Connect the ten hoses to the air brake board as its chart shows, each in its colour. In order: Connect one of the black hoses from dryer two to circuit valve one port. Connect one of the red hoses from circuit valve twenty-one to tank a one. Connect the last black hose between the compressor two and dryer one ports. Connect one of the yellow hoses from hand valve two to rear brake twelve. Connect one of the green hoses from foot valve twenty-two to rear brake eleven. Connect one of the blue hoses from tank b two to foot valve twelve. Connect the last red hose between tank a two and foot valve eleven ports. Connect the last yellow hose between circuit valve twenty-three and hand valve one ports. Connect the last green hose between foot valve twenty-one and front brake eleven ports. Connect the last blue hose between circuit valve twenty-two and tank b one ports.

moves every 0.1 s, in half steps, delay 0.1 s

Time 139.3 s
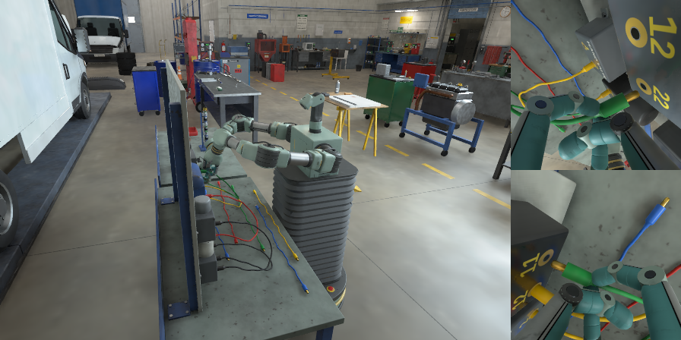C525 R424715666473595483592531525015t500528603i509499632m491499632e477640732 L439674615461589522412471462015t500472603i509501632m491501632e515624555

R490500491 L488498498
R495496496
hold
hold
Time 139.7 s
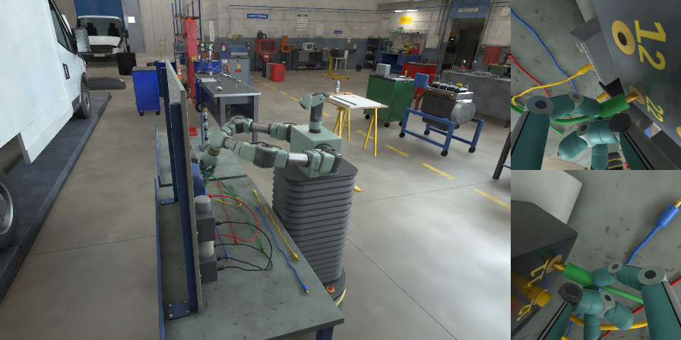C525 R421716664473595483592530525015t500528603i509499632m491499632e476641730 L436675615461589522412471462015t500472603i509501632m491501632e514625557

hold
hold
R501496498
hold
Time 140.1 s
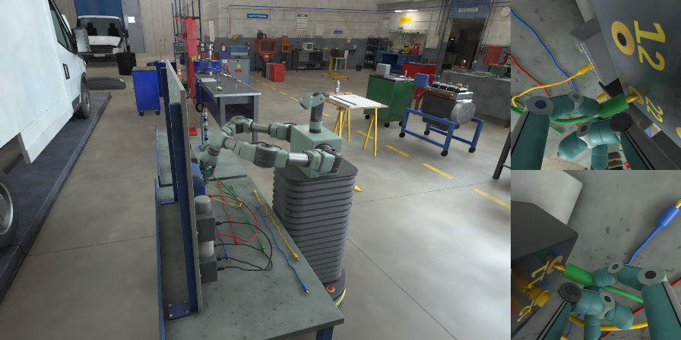C525 R421716664473595483592531525015t500528603i509499632m491499632e476641729 L436675615461589522412471462015t500472603i509501632m491501632e514625557

hold
R502488501497500510500 L502488494497498510500
R502482501494502519500 L502482492495494517500
R498474501491502529500 L502474488492490527500
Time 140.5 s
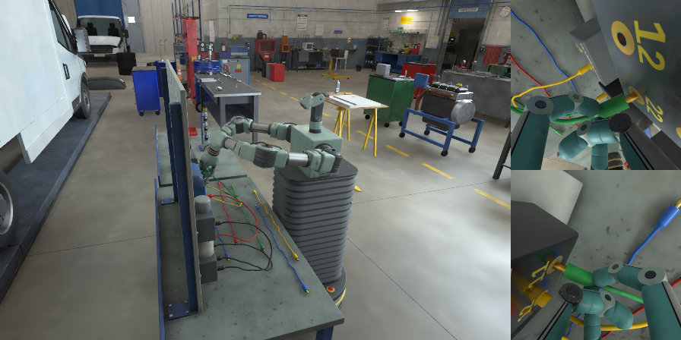C525 R421716664473595483592531525015t500528603i509499632m491499632e476641729 L436675615461589522412471462015t500472603i509501632m491501632e514625557

R492468498490504533500e511492526 L496470484491488531500
R481470494491502529500e505496512 L485474481492490527500
R470476489494502521500 L471482477
R458482485 L460488473497496510500
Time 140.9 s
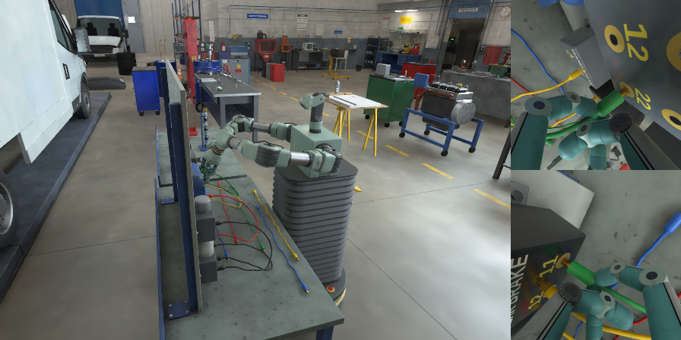C525 R421713664459589480586545522016t500528603i509502634m490503634e478640735 L436672614448584515419457460016t500472603i510498633m490498633e516623554

R453488482 L454494472
R457486483 L458494473
R458484485 L462494474
R462486487 L464494475
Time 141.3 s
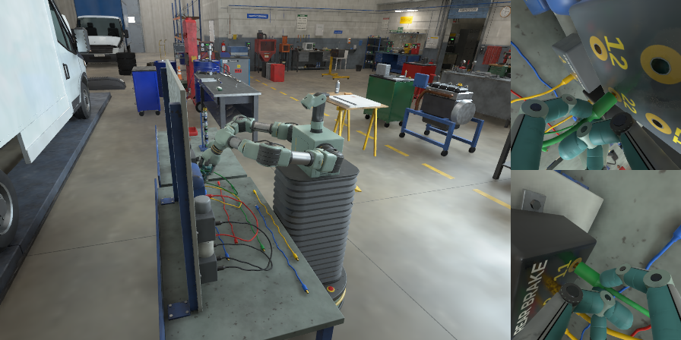C525 R418712663455587479585549521021t500528603i510509635m491511635e478641732 L433670612445582514421454459020t500472603i509492634m490492634e515624555

R468484488 L471492479
L473492477
hold
hold
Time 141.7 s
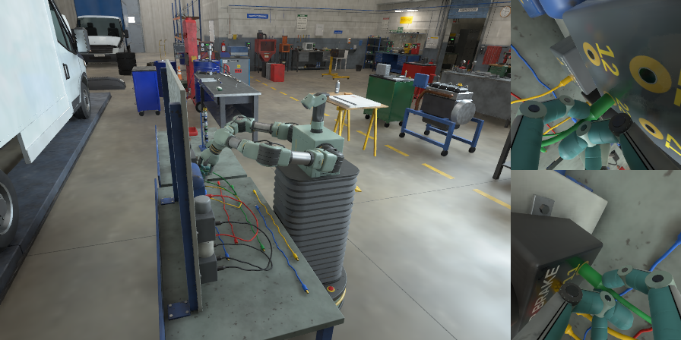C525 R416711663456587479585548521023t500528603i510511635m490512635e477641731 L431670611445583514421454460022t500472603i509489634m490490634e515624556

hold
R476490491
R481492492 L480496484
R491496495 L491500489
R502500499 L501504496
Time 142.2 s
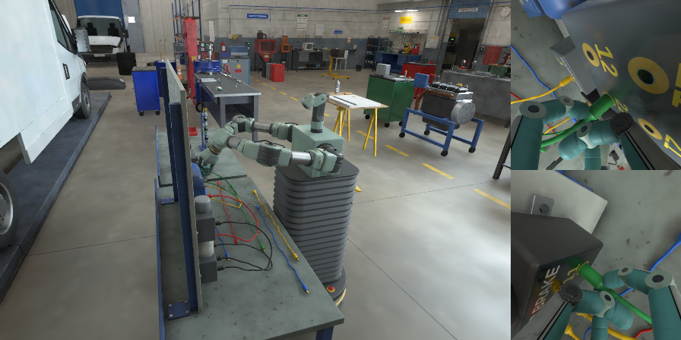C525 R416711662456587479585548521023t500528603i510511635m490512635e477641731 L431670611445582514421454460022t500472603i509489634m490489634e515624556

R514504502 L513508504
R520504504 L519508508
R520502504 L519506506
R518500501 L518502503
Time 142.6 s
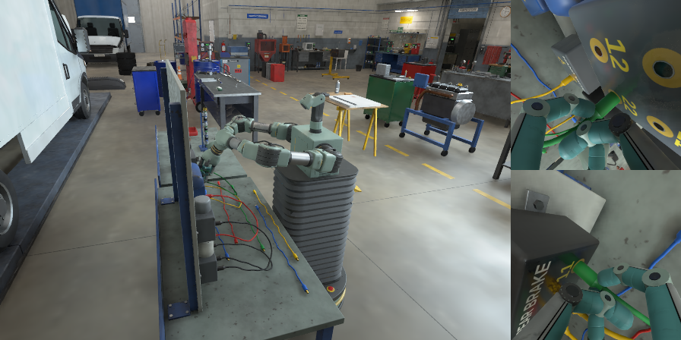C525 R417712663455586478584550521017t500528603i510504634m490505634e478641734 L433671612444582514422453459016t500472603i509497633m490497633e515623554

hold
R512494502
hold
hold
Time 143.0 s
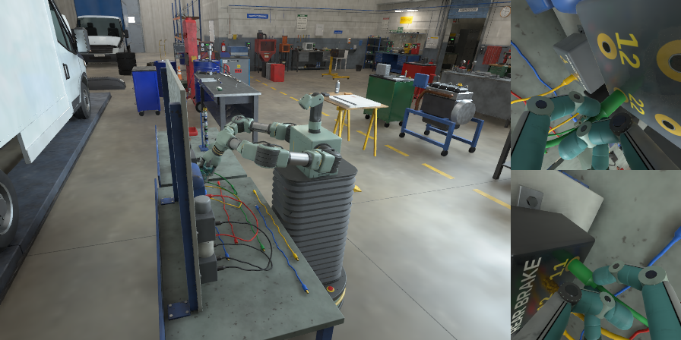C525 R418713663454586478584550521016t500528603i510499633m490500633e478641735 L434672613444582513422453459016t500472603i509502632m490502632e516623553

hold
L510494501
hold
hold
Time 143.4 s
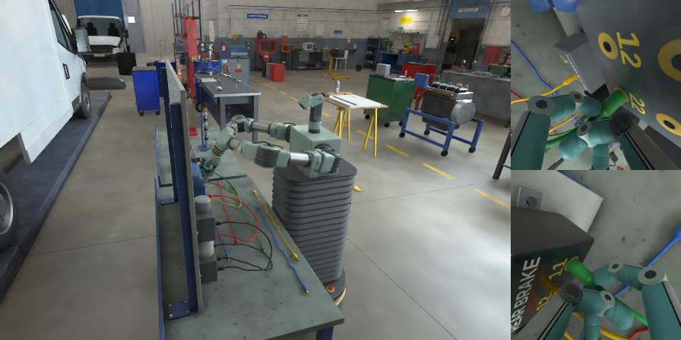C525 R419713663454586478584550521016t500528603i509499633m490499633e479641736 L434672613444582513422453459016t500472603i509502632m490502632e516623553

Li499499503m504499500
Li520487509m481488508
Li522482512m478481512
Li523480510m478480510
Li504493506m497494506
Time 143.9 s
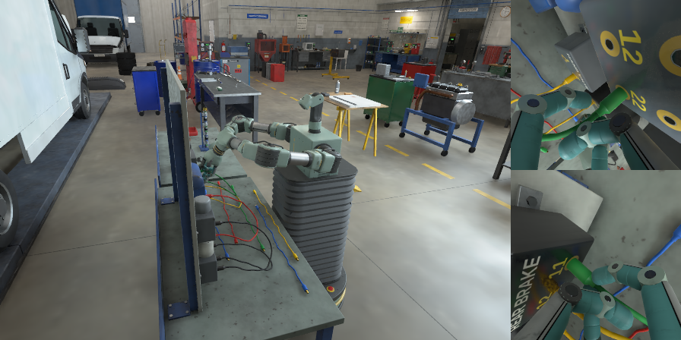C525 R419713663454586478584550521016t500528603i509499633m490499633e479641736 L435672613444582513422453459035t500472603i522492640m477493640e516623553

Li493502503m508503503
Li488506501m512506502
Li491505500
Lm505502500
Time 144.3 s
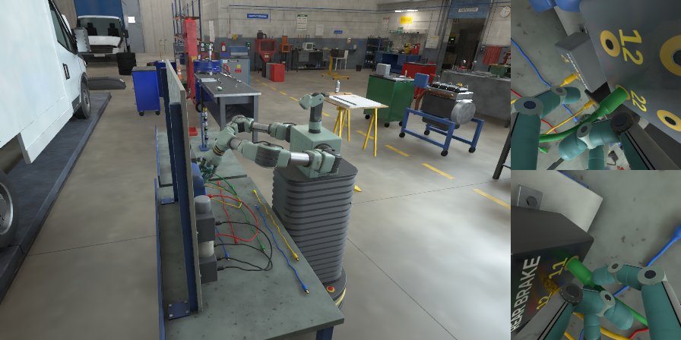C525 R419713663454586478584550521016t500528603i509499633m490499633e479641736 L435672613444582513422453459039t500472603i524487647m476487646e516623553

Li497501500m503501500
hold
hold
hold
hold
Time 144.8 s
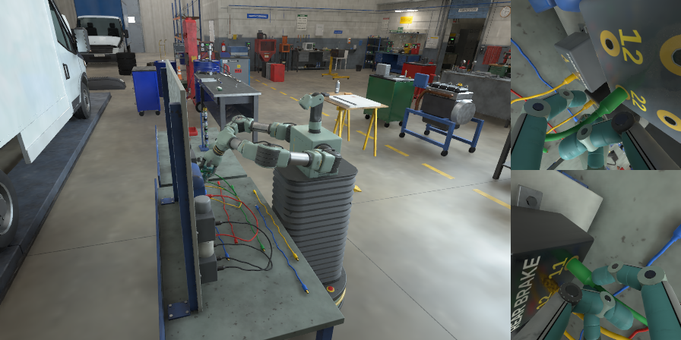C525 R419713663454586478584550521016t500528603i509499633m490499633e479641736 L435672613444582513422453459031t500472603i518489646m482489647e516623553

hold
hold
Ri516509505m484509505 L506496500
Ri522516511m478517511
Ri522519511m478519511
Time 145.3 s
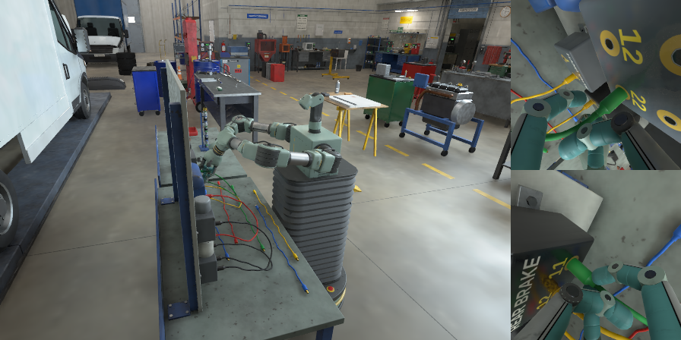C525 R419713663454586478584550521017t500528603i510499633m489500633e479641736 L435672613444582513422453459031t500472603i518489646m482489647e516623553

Ri510510508m491509508 L502496499
Ri496500504m505499504
Ri490495502m510495502
Ri490495501m510495501
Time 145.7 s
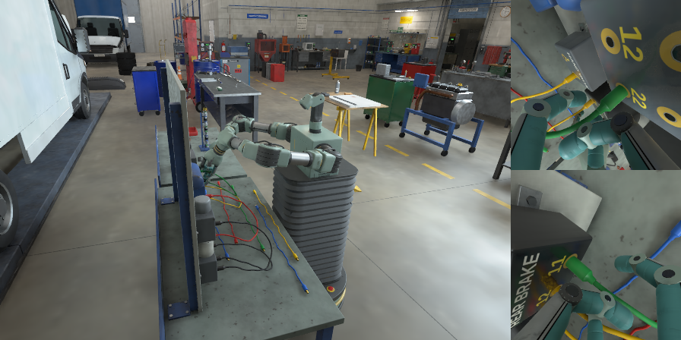C525 R420712664454586478584550521046t500528603i529515646m471515646e479641736 L435672613444582513422453459031t500472603i518489646m482489647e516623554

hold
hold
hold
Ri499500500m501500500
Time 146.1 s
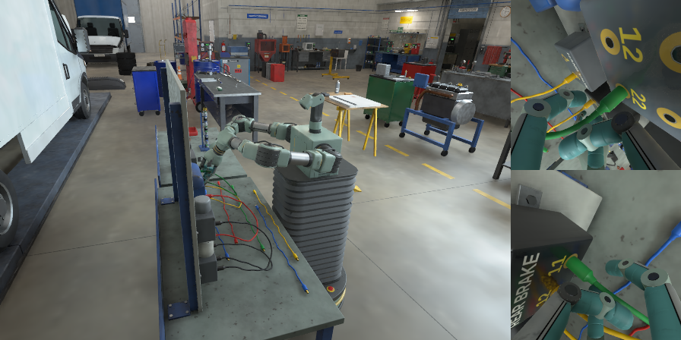C525 R420712664454586478584550521032t500528603i519510647m481510647e479641736 L435672613444582513422453459031t500472603i518489646m482489647e516623554

R502496499 L503496497
R508486500 L509488497
R515472505 L520474496
R534450512 L540454493
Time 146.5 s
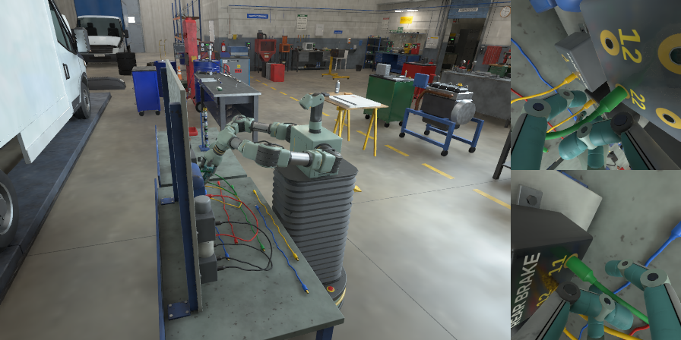C525 R420712664454586478584550521031t500528603i518511647m482510647e479641736 L435671613444582513422453459031t500472603i518489646m482489647e516623553

R549434519 L557438492
R554434521 L562438494
R549446517 L556448496
R533468510 L536470498
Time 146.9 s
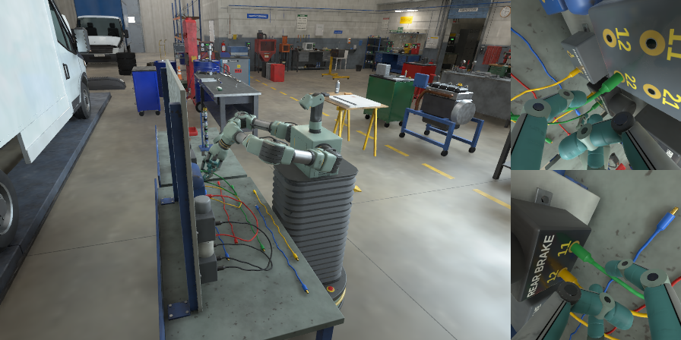C525 R426703666454586478584550521031t500528603i518511647m482510647e482636741 L443662612444582514422453459031t500472603i518489646m482489647e520617550

R517484505
L507494498
hold
hold
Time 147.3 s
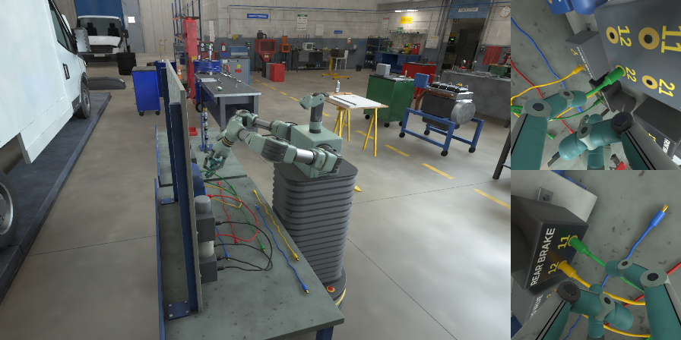C525 R429700668454586478584550521031t500528603i518511647m482510647e483634744 L446660612444582513422453459031t500472603i518489646m482489647e522614549

hold
hold
R506498508501508498500t500490511i512507498m488507498e499496498 L512508489500490500500t500510511i512493498m488493498
R508502521501520498500t500463527i509505486m491506486e499492496 L521524473499478498500t500537527i509495486m491495486
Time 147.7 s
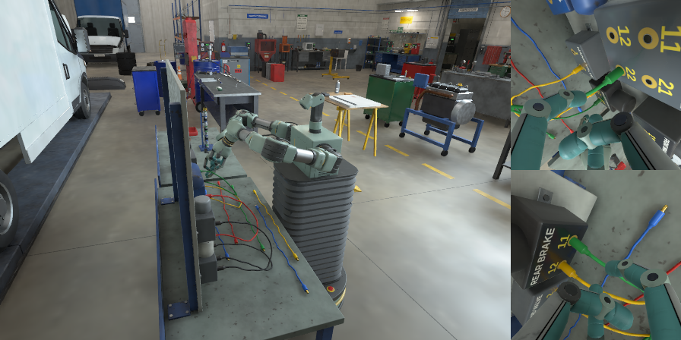C525 R429700668454586478584550521031t500528603i519511647m481511647e484634744 L446660612444582513422453459031t500472603i519489646m481489647e522614548

R508510542504540495500t500455527i507504486 L535550446493458494500t500545527
R507520561504558495500i501501490m499501490 L543574421491440489500i501500490m499499490
R503532574504574493500t500484505i495497497m505497497 L545596407490424484500t500516505i495503497m505503497
R499542579505584491500t500489501i495497499m505497499 L541612406491416483500t500509501i495503499m505503499
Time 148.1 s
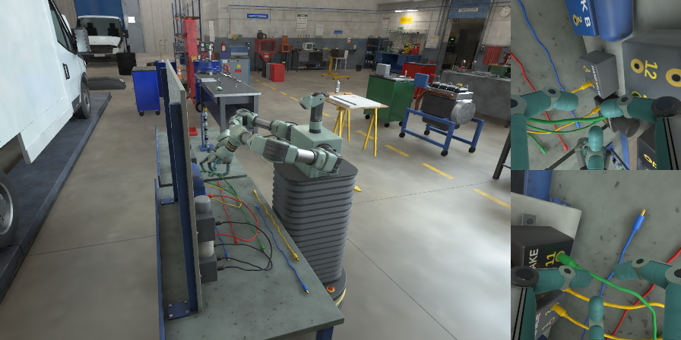C525 R430702675453588490588548502035t500483632i526515633m474515633e484633744 L451668603446584498432455443034t500517632i525485633m475485633e523614547

R496552576505590491500t500494500i496497500m504497500 L536628417491412481500i496502500e467536528
R496558570503592490500t500501500i496498500m504497500 L531640432494410479500t500499500i496502500m504502500
R498566556501592490500i496498500m504497500 L530650448496410478500t500497500i496502500m504502500
R500570542501592490500t500503499i496498498m504498498 L530656461500410479500t500498499i497502499m503502499
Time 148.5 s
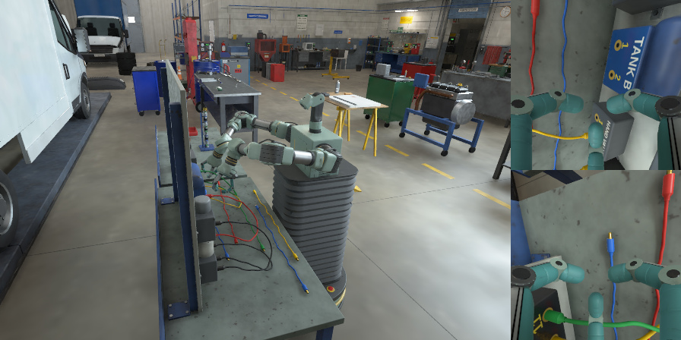C525 R429711688459590514581543460029t500479632i520511633m480511633e482636742 L457689589463589472461458418028t500521633i520489632m480489632e520619549

R501576519499590489500t500509494i487492491m513493491 L526660468502410480500t500491495i489507493m511507493
R498576499499588489500t500501499i497498498m504498498 L520660468504412480500t500498499i496502498m504502498
R489572476497584491500t500506497i491495495m509495495 L506648466506416481500t500494496i490505494m510506494
R481562459496576493500t500496504i505503505m494503505 L490628464507422483500t500505503i505497504m495497504
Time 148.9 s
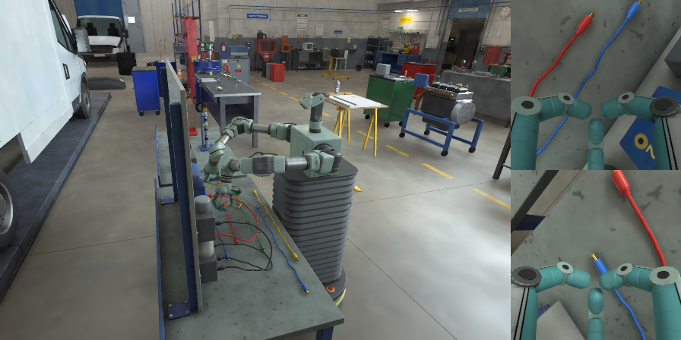C525 R429724692476592530554538425013t500484630i512507628m489507628e478643733 L461715584492592461501461408013t500515630i512493629m488493629e512635556

R479542452497560495500 L477590466508440488500
R482524457499540498500 L471556472506458493500
R488508471498522499500i503502502 L480524482503478497500
L490508491
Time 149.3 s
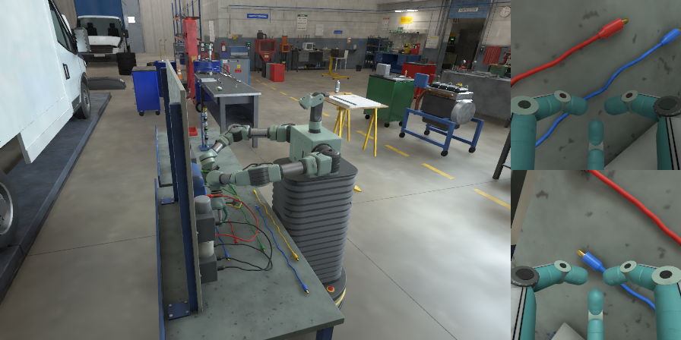C525 R426731685490593534528536411021t500481633i516509632m484509632e473651719 L458731579511593465529464411022t500519632i517490632m483491632e509651563

hold
hold
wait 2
R502496499
L502498501
